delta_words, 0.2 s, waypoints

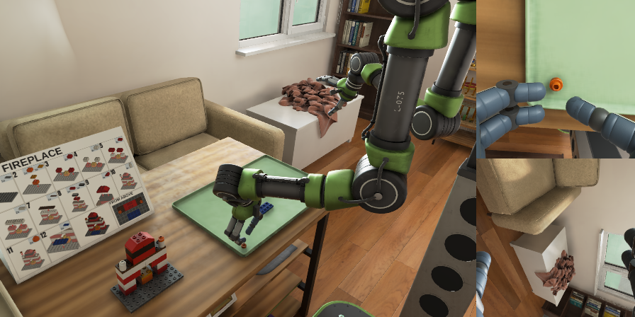R 382 482 1390, -45 50 74, -34 -86 38, 126, tips 0 -75 146, 12 74 147, -12 74 147. L 48 709 781, 0 100 0, 68 0 73, 17, tips 0 18 129, 12 -17 130, -12 -17 130. Base. Camera 751, 2 50 87, 100 -4 0

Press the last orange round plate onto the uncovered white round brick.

R right 0 tipaway 0t500500500i500500500m500500500 L right 1 down 23 ccw 1 close 1t500500500i500500500m500500500 B501499500
